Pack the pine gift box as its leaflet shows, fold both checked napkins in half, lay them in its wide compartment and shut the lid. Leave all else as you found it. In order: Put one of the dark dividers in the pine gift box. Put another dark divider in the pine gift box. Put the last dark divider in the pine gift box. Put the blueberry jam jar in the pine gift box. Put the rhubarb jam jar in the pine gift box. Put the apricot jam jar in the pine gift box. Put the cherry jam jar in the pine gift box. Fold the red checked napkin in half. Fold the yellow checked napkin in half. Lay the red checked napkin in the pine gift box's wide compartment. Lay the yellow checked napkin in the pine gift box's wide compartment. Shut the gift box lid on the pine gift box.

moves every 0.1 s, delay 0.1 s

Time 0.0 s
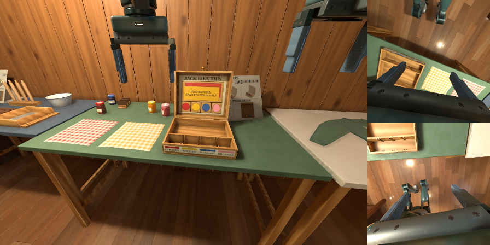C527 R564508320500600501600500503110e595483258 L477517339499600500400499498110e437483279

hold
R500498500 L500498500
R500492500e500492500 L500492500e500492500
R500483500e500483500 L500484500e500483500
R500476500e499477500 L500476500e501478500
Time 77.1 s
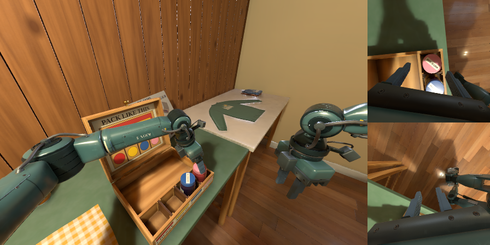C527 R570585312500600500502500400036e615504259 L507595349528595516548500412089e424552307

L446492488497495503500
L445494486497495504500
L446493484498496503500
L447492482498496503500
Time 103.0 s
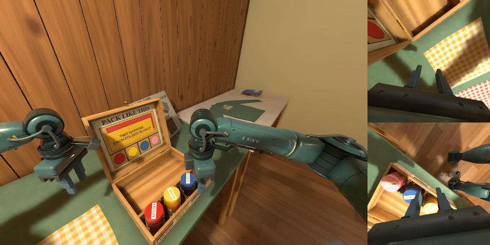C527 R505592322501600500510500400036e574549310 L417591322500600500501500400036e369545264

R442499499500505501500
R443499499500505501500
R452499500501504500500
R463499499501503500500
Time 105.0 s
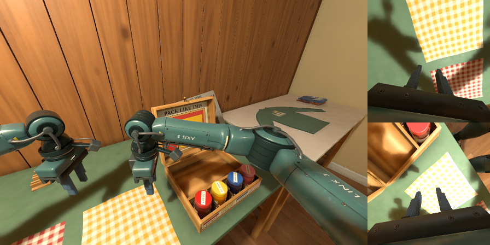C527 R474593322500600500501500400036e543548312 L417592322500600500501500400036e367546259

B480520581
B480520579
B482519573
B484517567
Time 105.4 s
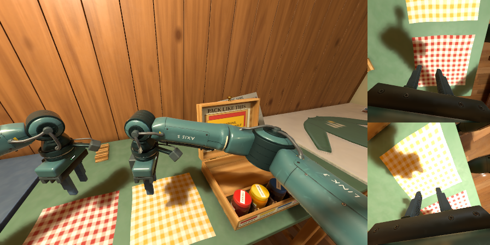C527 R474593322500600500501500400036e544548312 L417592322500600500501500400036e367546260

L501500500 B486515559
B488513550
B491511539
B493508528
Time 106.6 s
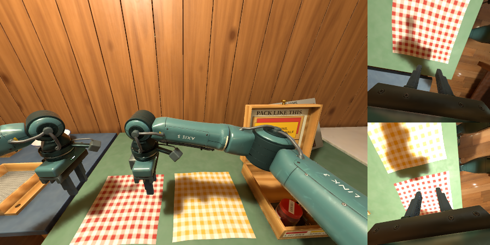C527 R474593322500600500501500400036e547549312 L417593322500600500501500400036e369547264

R498540513 L498541511
R497548515 L498548513
R497551515 L499551514
R498549514 L498550513
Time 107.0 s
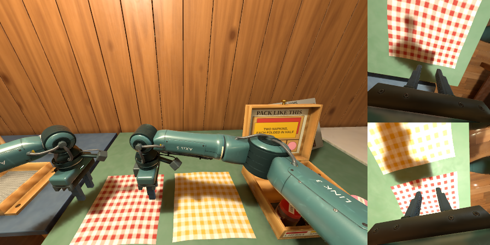C527 R473610327500600500501500400036e545558311 L417610327500600500501500400036e371553267

R499541509 L499542509
R499531504 L499531504
R500517501 L500516501
hold
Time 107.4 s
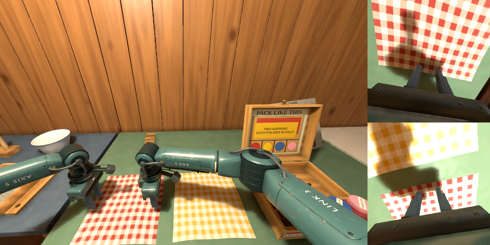C527 R472626331500600500501500400036e544564309 L417626330500600500501500400036e373557269

L501500500500499500500
hold
L500500500
hold
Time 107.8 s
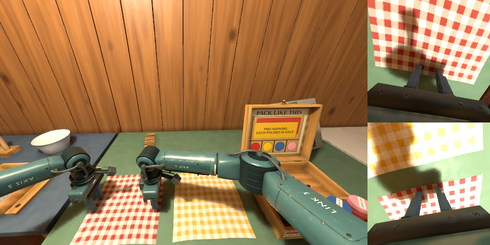C527 R473626331500600500501500400036e544564309 L417627330500600500501500400036e373557269

hold
hold
L501500500
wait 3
R500501500 L500501500
R500502500 L500502500
R500503500 L500503500
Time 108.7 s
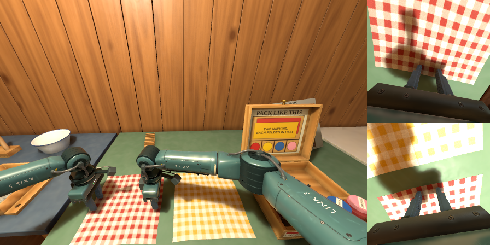C527 R473626331500600500501500400036e544564309 L417627330500600500501500400036e373558270

R500504499 L500503500
R500504499 L500504500
hold
R500504500499499500490 L500504500500500500490
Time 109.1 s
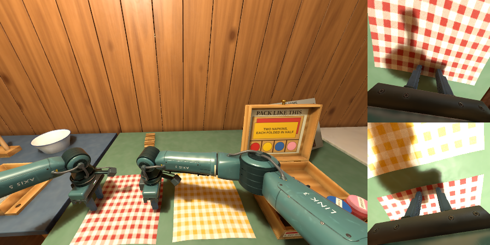C527 R472627331500600501501501400036e544565309 L417627330500600500502500400036e373558270

R500504500499499500490 L500504501500500500490
R500504501500500500490 L500504501499500500490
R500504500500500500493 L499503501
R500503501500500500490 L499503501499501500490
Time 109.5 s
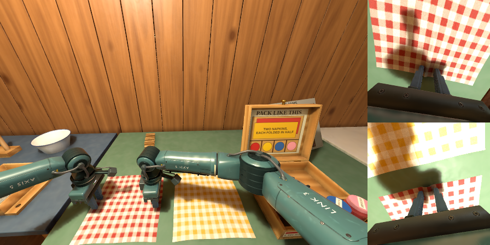C527 R472627331500600501501501400022e544564309 L417627331500600500502500400022e374558270

R500503502499500500492 L499503501500500500490
R500503502499500500492 L500503501500500500495
R500504502500500500500
L499504500
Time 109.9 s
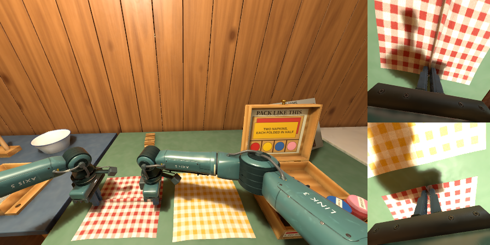C527 R472627332500600500501500400008e543564309 L417627331500600501501501400006e374558270

R500503500
R500503501500500500495 L499503501499500500495
hold
L499504501
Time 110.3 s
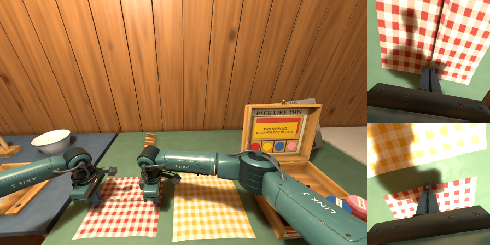C527 R472627332500600500501500400002e543564309 L417627331500600500501500400002e374558271

R500504502 L499504502
hold
hold
R500490503 L500490503
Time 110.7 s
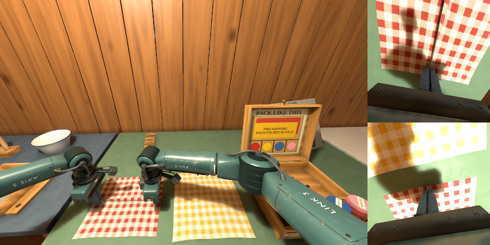C527 R472627332500600500501500400002e543564309 L417627331500600500501500400002e374558271

R499475505500500499500 L500474504
R499458510 L500458508500499499500
R499449514 L500449512
R499446518499499500500 L500446516500499500500
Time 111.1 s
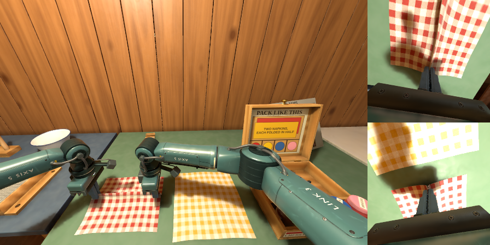C527 R472615335500600500501500400002e543556311 L417615333501600500502500400002e374554272

R498448519 L499447517
R498454517500499500500 L499454515500499500500
R499464513 L499465512
R500485508 L500486508
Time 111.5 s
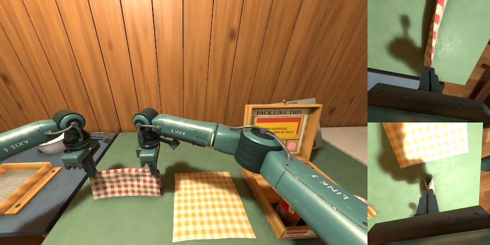C527 R472594342500600500502500400002e539546311 L417594340501600500503500400002e377548277

R500506502 L500505502
R500523491 L501523491
R501532480 L501533479
R502535471 L501535471
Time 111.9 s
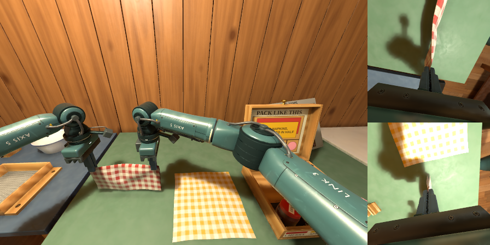C527 R472598340500600500502500400002e541549311 L417598338500600500503500400002e375550274

R502534467 L501533467
R502532466 L502532466
R502532465 L502532466
R502532465 L502532466e491502479
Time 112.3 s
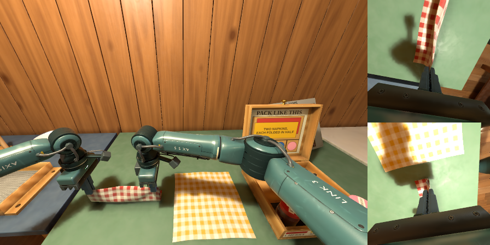C527 R472611327500600500502500400002e546557311 L418612325500600500503500400002e370554264

R502531466499499500500 L501531467
R501527471 L501527471
R501521477500500500524 L501522477500500500524
R501512487 L501512486
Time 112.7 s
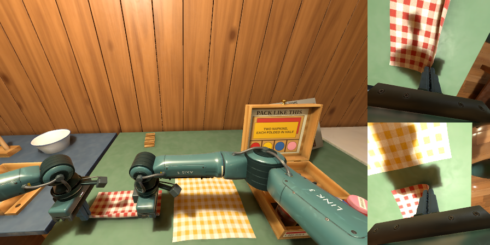C527 R473622315500600500503500400002e547563310 L418623314500600500503500400002e368554258

R500504496 L500504495
hold
hold
hold
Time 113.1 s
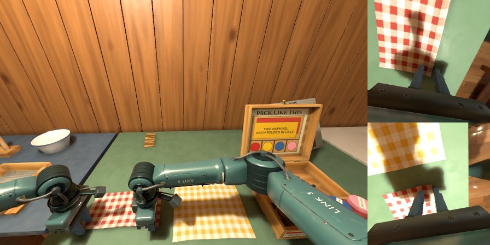C527 R473625312500600500503500400026e547565309 L418626310500600500503500400026e367555256

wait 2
R501495489 L501496490
R502489481500500500510 L502489481500500500510
R507476484 L507476483
R515467494e515488504 L515466494
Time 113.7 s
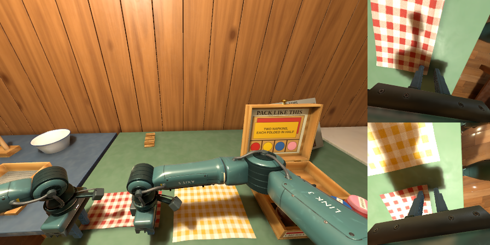C527 R473622307500600500503500400031e548563310 L418623305500600500503500400033e366553253

R531474507 L530475507
R544490514 L543490516
R551499519 L550499520
R552501519499501500500 L551500521e530510553
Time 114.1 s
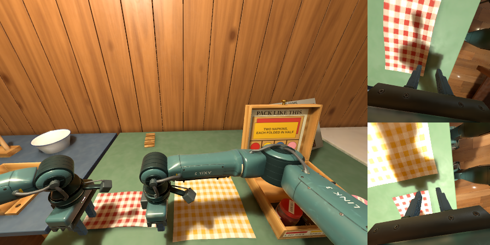C527 R487614310500600500503500400036e565560310 L432615308500600500503500400036e372555267

R552501519 L551501520500501500500e533507550
R552501519 L551501520
R552501520 L551501521
R552501519 L551501521
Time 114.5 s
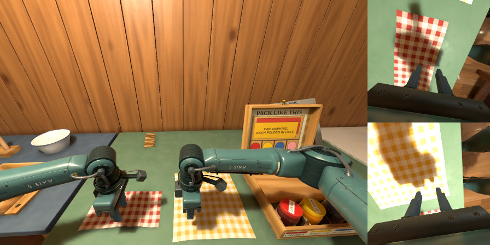C527 R506614317500600500502500400036e580559306 L451615315500600500502500400036e383558282

R552501519500501499500 L550501520
R551501519 L550501520500501500500
R551501519 L550501521
R551502519 L550502520
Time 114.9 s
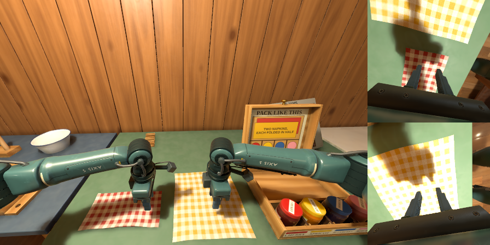C527 R531614325500600500501500400036e601556296 L475615325500600499501499400036e406561300

R548508517500501500500 L547507519
R541515515 L541514516
R526521510 L525521511501501500500
R512524504 L510524505
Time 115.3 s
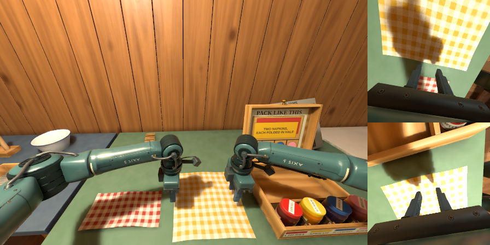C527 R548618331500600500500500400036e609556289 L492618331500600499501499400036e421562305

R502516500 L501517501
R500506500 L500507500
hold
R500500500
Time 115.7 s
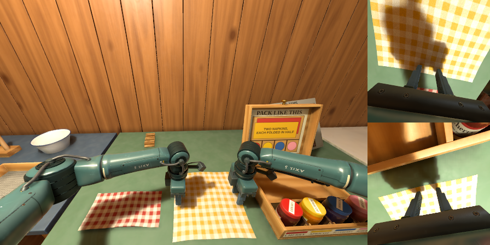C527 R551624332500600500500500400036e610559288 L495624332500600500500500400036e424565305

hold
R499503502 L500502500
R498505505500499500500 L501505500500499500500
R498507505 L501508500
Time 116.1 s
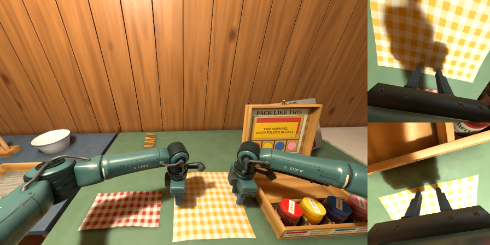C527 R550625333500600500501500400036e609559288 L495625332500600500501500400036e424566305

R499508503 L501508500
R499507501 L500506499
R499505500 L500505499
hold
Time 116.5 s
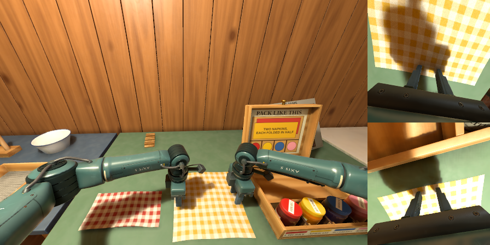C527 R550627334501600500501500400036e608560289 L495627332500600501501501400036e425567305

R499505500499500500490 L500504499499500500490
R499504501499500500490 L500503500500500499490
R500503500499500500490 L500503500500500499490
L500503501500500500494
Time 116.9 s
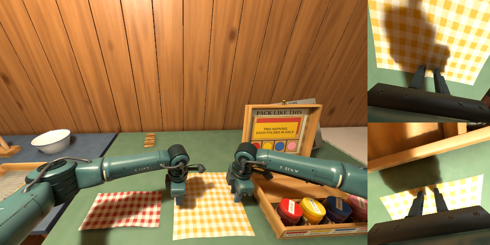C527 R550627335501600501501501400025e608560289 L495627332501600501501501400024e424567305

R500504500499500500490 L500503502499500500490
hold
R500503500499500500493 L499503501500500500494
L499503502
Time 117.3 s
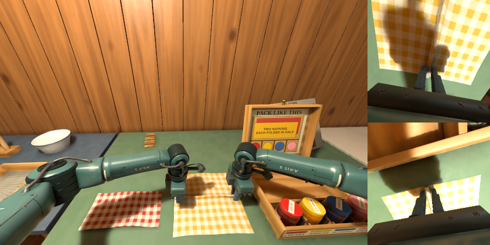C527 R550627335501600500501500400008e608560289 L495627333501600500501500400007e424567305

R500503500
R500504501
L499503502
R500503501
L499503503
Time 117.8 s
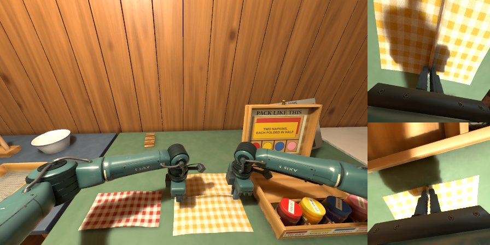C527 R550627336501600500501500400008e608560290 L495627333501600500501500400007e425567305

R500503502
hold
hold
R500490502500498501500 L500489503500499500500
R499474504500497501500 L500474505500498501500
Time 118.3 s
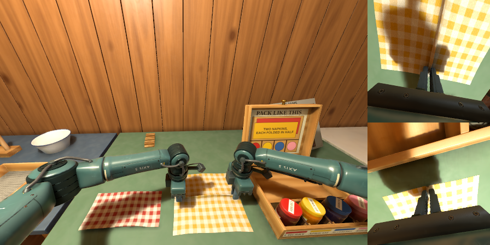C527 R550627336501600500501500400008e607560290 L495627333500600500501500400007e425566305

R499458508 L501457509500498501500
R499449512 L500449513
R499446516 L500446517
R499447517 L500447518
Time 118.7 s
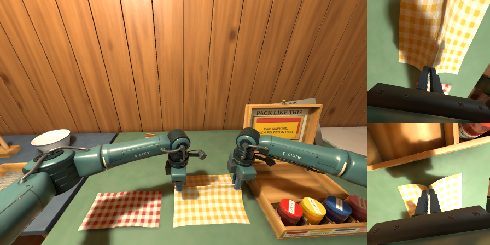C527 R550609339500600500504500400008e607552292 L495609337499600500504500400007e426556307

R499454515 L500453516
R499465512 L500464513
R499486507500501500500 L500486507
R500506501 L500506501
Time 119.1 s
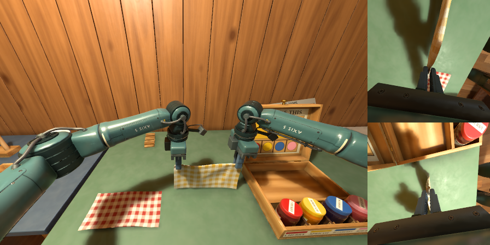C527 R549591345500600500503500400008e604547295 L495592343499600500503500400007e429548309

R501523491 L500524490
R501532480 L500532480
R501535471 L501535471
R502533467 L501534468
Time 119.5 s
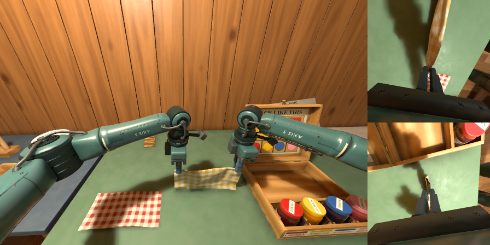C527 R550601340500600500503500400008e608552291 L495601338499600500503500400007e426554307

R502532465 L502533466
R502532465e514508484 L502532466
R501532466 L501532466
R501531467 L501531467
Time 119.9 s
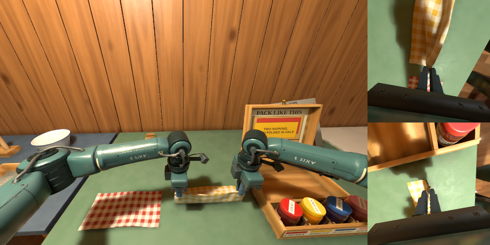C527 R550614326500600500503500400008e613556284 L496615324499600500503500400007e422562305

R501527470 L501527471
R501521476500500500518 L501521476500501500519
R500512487 L501512486
L500505495
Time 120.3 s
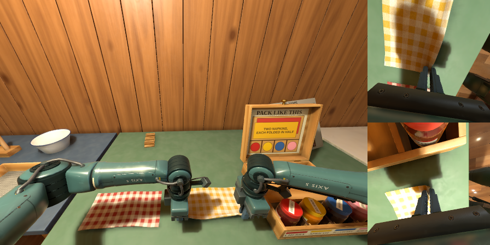C527 R550625314500600500503500400016e616559280 L496625313499600500503500400016e421567304

R500501500
hold
hold
hold
R501495490 L501495491
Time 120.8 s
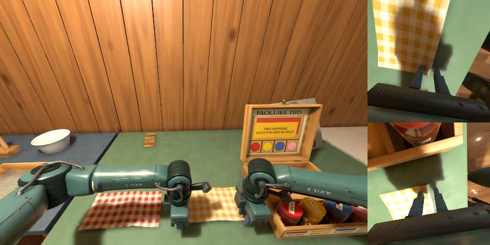C527 R550625314500600500503500400026e616559280 L496626313499600500503500400026e421568303

R500489481500500500503 L500489482500500500503
R496476482 L496476481
R488467489 L487467488
R472474496 L471475496
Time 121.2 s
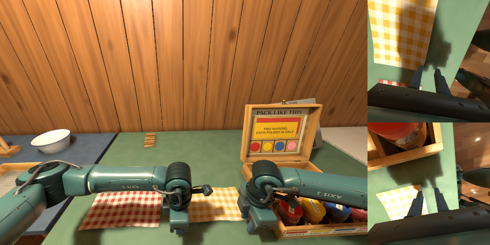C527 R549619308500600501503501400029e617556279 L495619307500600501503501400029e418564304

R456489499 L456489499
R448498502e459507541 L447498501499499500500
R447500502e457506538 L446500501
R448501501e454505534 L447501501
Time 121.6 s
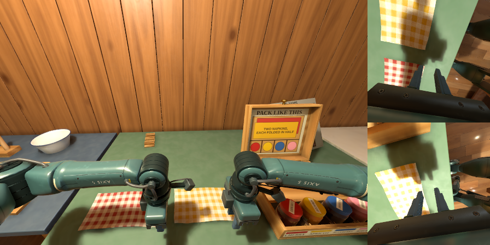C527 R531614308500600500503500400029e602559294 L476614307500600500504500400029e399561295

R448501501 L447501501
R447501502 L446501501
R448501502 L446501501
R448501502 L447501501
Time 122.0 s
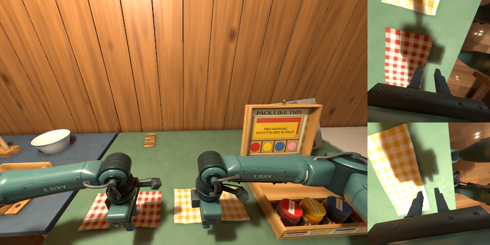C527 R509614309500600500503500400029e582561306 L454615307500600500503500400029e381558280

R448500502 L447501501500500500500
R448500501 L447501501
R449502501 L448502502
R453508501 L452508501
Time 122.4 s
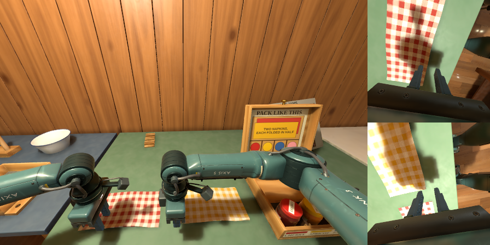C527 R488614310500600500503500400029e560562310 L432615308500600500503500400029e369554263

R459515501 L459515501
R474522501 L474521500
R489523501 L489523500
R499516501 L497516501
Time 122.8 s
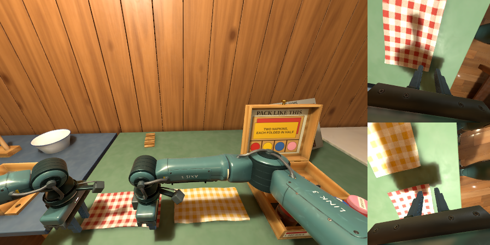C527 R474620310500600500503500400029e549564310 L418620309500600500503500400029e367553255

L500506501
R500501500
hold
hold
R500502498500499500500 L502502498
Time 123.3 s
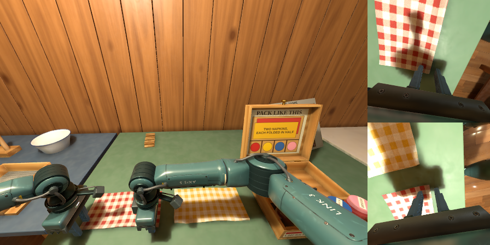C527 R473624311500600500503500400029e548566309 L417624309500600500503500400029e367554255

R500505497 L503505497
R500507497 L502507497
R499507498 L501507498
R499506499 L501506499
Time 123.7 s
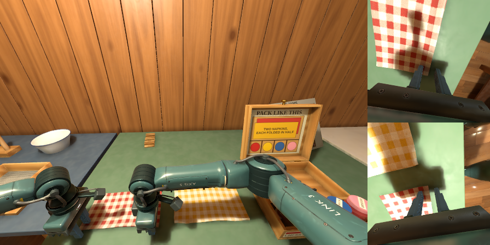C527 R473626310500600500504500400029e548568309 L418627308500600500503500400029e367555255

R500504500 L501504500
R500504500 L500504500
R500504500500500500493 L500504500499500499492
R500503501 L500503502
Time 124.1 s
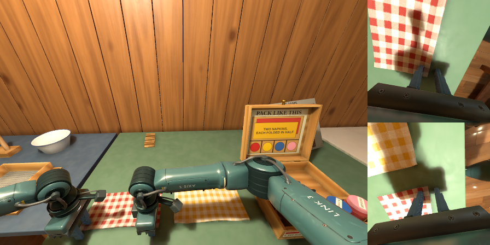C527 R473627310500600500503501400029e548568309 L418627308499600501503501400028e367555256

R500503502499500500490 L500503502499500500491
R500503503 L500503503
R500503503499500500494 L500503502499500500494
R500503504 L500503503
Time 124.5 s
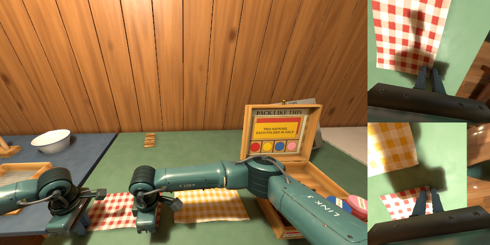C527 R473627311500600501503501400015e548568309 L418627309499600501503501400014e367556256

R500503503499499500495 L500503503499500500495
R500502504 L500503504
R500503504 L499503504
R500503504 L499503504
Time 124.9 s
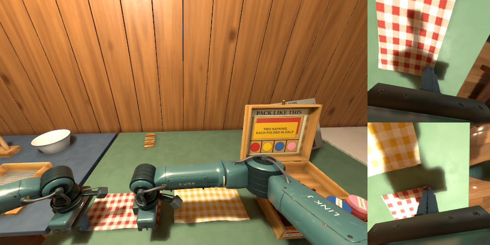C527 R473627312500600500504500400001e548567309 L418627311499600500503500400000e367556257

R500502504
hold
hold
hold
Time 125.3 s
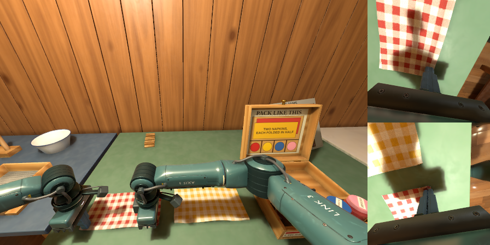C527 R473627313500600500504500400001e548567309 L418627311499600500503500400000e368556258

L499499502500500500528
L499495502
L500492501
L500491500
